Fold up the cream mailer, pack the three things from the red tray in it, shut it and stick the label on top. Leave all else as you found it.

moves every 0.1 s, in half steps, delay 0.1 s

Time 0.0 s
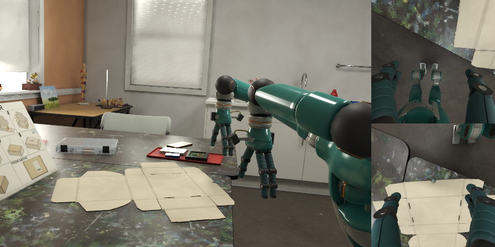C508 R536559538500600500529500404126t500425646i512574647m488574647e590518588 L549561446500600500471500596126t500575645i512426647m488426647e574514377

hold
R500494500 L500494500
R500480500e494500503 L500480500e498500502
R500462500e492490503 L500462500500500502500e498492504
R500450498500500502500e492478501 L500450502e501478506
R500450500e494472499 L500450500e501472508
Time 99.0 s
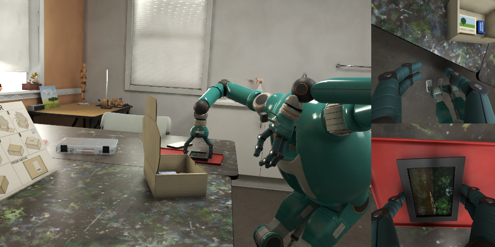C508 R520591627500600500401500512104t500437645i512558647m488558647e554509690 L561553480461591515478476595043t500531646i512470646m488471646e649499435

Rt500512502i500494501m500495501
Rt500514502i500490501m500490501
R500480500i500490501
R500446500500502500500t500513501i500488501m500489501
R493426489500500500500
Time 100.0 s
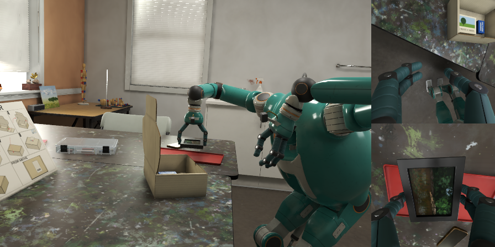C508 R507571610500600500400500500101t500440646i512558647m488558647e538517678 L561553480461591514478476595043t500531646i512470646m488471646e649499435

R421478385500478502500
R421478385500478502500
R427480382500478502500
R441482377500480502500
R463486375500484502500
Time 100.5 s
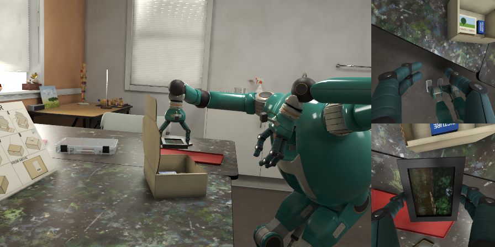C508 R488566578501600500402501480101t500440646i512558647m488558647e519524644 L561553480461591514478476595043t500531646i512470646m488471646e649499435

R485490373500488502500
R505496373e492490386
R519500376498496504500
R527500377
R531500377498496502500
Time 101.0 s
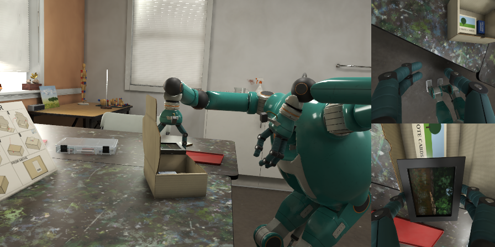C508 R489565544500600500404500474101t500440646i512558647m488558647e517522612 L561553480461591514478476595043t500531646i512470646m488471646e649499435

R529500379
R528500385
R520500414500498502500
R510500459
hold
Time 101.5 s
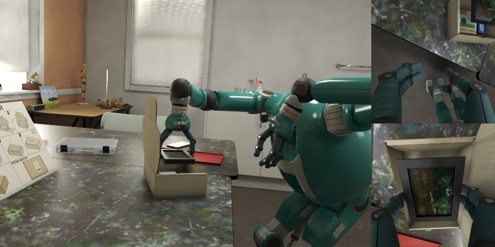C508 R496566519500600501404500472101t500440646i512558647m488558647e524520587 L561553480461591515478476595043t500531646i512470646m488471646e649499435

hold
hold
R500530500
R502562500e497532508
R502584502e497540508
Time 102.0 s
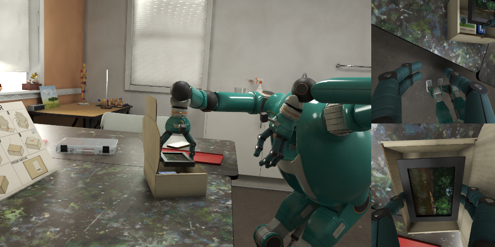C508 R495572520500600501404500472101t500440646i512558647m488558647e524524588 L561553480461591515478476594043t500531646i512470646m488471646e649499435

R500582500e501542506
R500564500e502536504
R500538500e500520502
R500518500e500508502
hold
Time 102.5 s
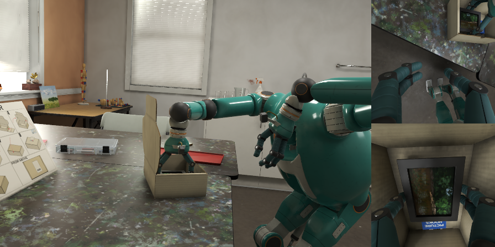C508 R495587520500600500404500472101t500440646i512558647m488558647e524531589 L561553480461591515478476595043t500531646i512470646m488471646e649499435

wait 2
Rt500509501i500491501m500492501
R500498500t500503500i500497500m500497500
R500496500t500499500i500501500m500501500
Rt500498500i500502500m500502500
R500496500t500497500i500504500m500504500
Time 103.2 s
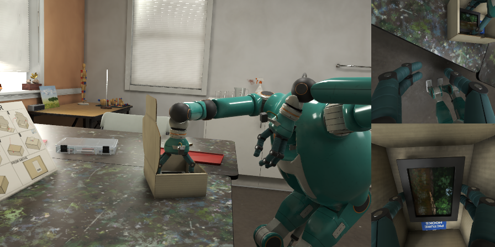C508 R495586520500600500404500472105t500437646i512560647m488559647e524531589 L561553480461591515478476595043t500531646i512470646m488471646e649499435

R500490500t500497500i500504500m500504500
R500456500i500504500
R500420500m500502500
R500404500m500502500
R500412500
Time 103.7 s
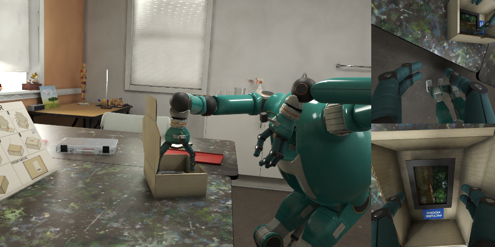C508 R495572520499600500404499472112t500434646i512564647m488563647e524524588 L561553480461591515478476595043t500531646i512470646m488471646e649499435

R500446500
R500482500
R500500500
hold
R500498502500496500500t500505500i500496500m500497500 L498498500500502500500t500496500i500503500m500504500
R499490516501478506500t500513500i500488500m500489500 L484494497498510504500i500504500
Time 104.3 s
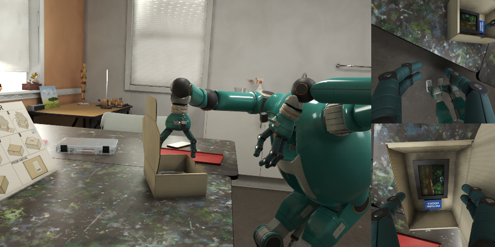C508 R495565520500600500404500471113t500434646i512564647m488564647e524520587 L561553480461591515478476595043t500530646i512470646m488471646e649499435

R499482530501458514500i500488500m500489500e480492550 L467490493497518506500i500504500
R497480538499448516500i500488500m500489500e475488562 L459488494495522507500t500495499i500503500m500503500
R500480540501446516500t500504500i500488500m500489500 L457488494495522509500t500499500m500501500
R500478540501448516500t500504500i500488500m500489500 L457486494495522509500t500496499i500502500m500502500
R499476538501448516500t500505500i500488500m500489500 L459486492497522508500t500501500i500500501m500500501
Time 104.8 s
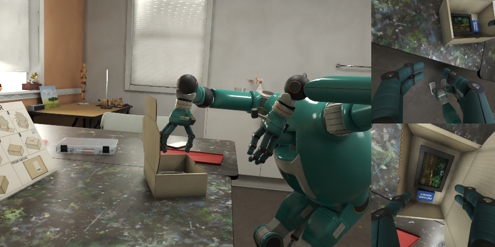C508 R495560528487599497424488436083t500448646i512547647m488549647e519517603 L552550479458589518496478598033t500525645i512475646m488475646e642500434

R497478538501448516500t500508500i500488500m500488500 L459488492497522508500
R497476538501446516500t500509500i500488500m500488500 L459488492495522509500m500499500
R497476538501446516500t500509500i500488500m500488500 L459486492495522509500
R497478538501448516500t500509500i500495500m500488500 L459486494495522509500
R497478538501448516500t500511500i500495500m500494500 L457486494495522509500
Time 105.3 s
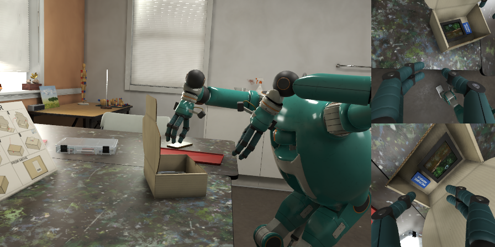C508 R494553539474596488467479408055t500459646i512530647m488532647e516516619 L541547477457587524518482597033t500526645i512475647m488475647e634502433

R498478540501446516500t500512500i500496500m500495500e502486568 L457488492495522507500
R498478540501446516500t500502500i500498500e504490570 L459488492497522506500
R498478540499448516500t500503499i500495499m500495499e508494570 L459488494497522508500e468506501
R497480538501448516500t500504500i500499500m500499500 L459488494495522509500e466502503
R495472539500446518500t500505499i500498499m500497499 L457484492495522509500
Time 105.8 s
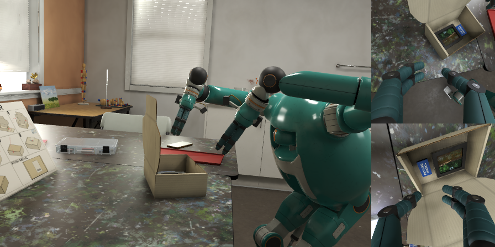C508 R493547549468591473517478404039t500468645i512525646m488524647e518514638 L530543475456585530539488591034t500526645i512475647m488475646e624503433

R498480540501446516500t500509498i500495499m500495499 L459490492495522507500
R495476539502446518500t500501500i500499500m500501500 L459486492495522509500
R495478539502446518500t500501501i500502501 L459486494495522509500
R495478539499446516500 L457486494497522508500
R495478539499446516500 L457488494497522508500
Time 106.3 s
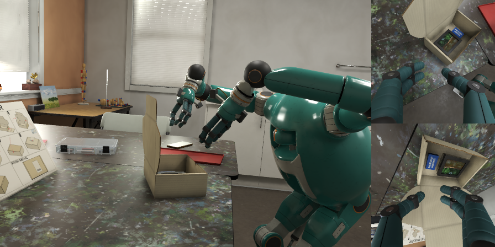C508 R492541559471586458564485425032t500474645i512523646m488524646e523514654 L519540474458583535558495581034t500526645i512475647m488475646e613505435

R493478539502448518500 L459488492495522509500
R493476539502448518500 L459486492495522509500
R493476539501446516500 L457486492495522509500
R489478539501446516500 L457488494495522507500
R487480535502446518500 L459488494495522507500
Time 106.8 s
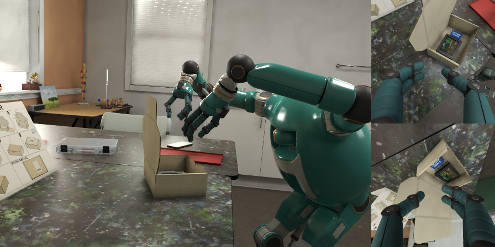C508 R491534569482582446594498465033t500474646i512525647m488524646e529514665 L507536472460582541574503567034t500526645i512475647m488475646e601507439

R479480532500446518500e507496513 L459486492495522509500
R464480529502448518500e495500492 L457486492495522509500
R433482514501454516500e474506458 L457486492495522509500
R403492497501464512500e459506427 L457488492495522507500
R388502480501480508500 L459488492497520506500
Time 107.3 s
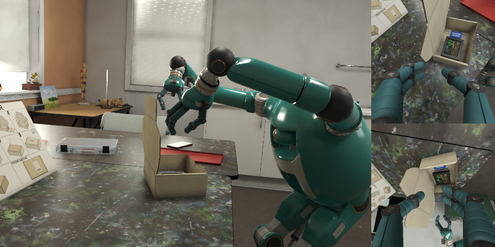C508 R480529576496580441599513510033t500474646i512525647m488525646e525515658 L496532470463581546586511549034t500526645i512475647m488475646e587507447

R389506472 L463490493497518506500
R426506477 L476492496497512506500
R469502489
R494500499502500504500
hold
